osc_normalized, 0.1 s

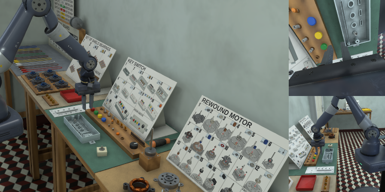R 464 -146 79, 0 -1 -100, -97 26 0, 24. Base. Camera -453 -1259 747, 71 59 -38, 66 -75 8

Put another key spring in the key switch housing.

[0.141, -0.030, -0.002, 0.000, 0.000, 0.000, 0.56, 0.000, 0.000, 0.000]
